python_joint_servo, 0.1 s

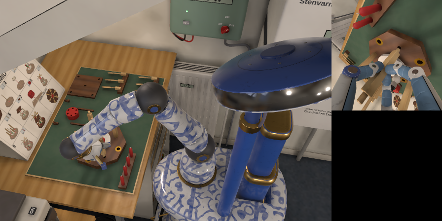R joints -19 24 3 106 -33 74 18, 448 18 918, -9 -58 -81, 92 26 -28, 8, tips 0 -15 145, 5 3 142, -13 7 146. Torso joints 448. Base. Camera 52 721 2062, 12 -63 -77, -98 -19 0
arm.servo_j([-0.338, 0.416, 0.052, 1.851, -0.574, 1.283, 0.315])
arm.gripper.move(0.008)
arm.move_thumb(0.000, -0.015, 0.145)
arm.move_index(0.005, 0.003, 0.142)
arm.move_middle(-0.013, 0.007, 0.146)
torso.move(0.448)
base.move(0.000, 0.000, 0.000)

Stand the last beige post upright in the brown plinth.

arm.servo_j([-0.340, 0.425, 0.051, 1.858, -0.577, 1.273, 0.324])
arm.gripper.move(0.000)
arm.move_thumb(-0.001, -0.003, 0.139)
arm.move_index(0.006, 0.003, 0.143)
arm.move_middle(-0.003, -0.008, 0.137)
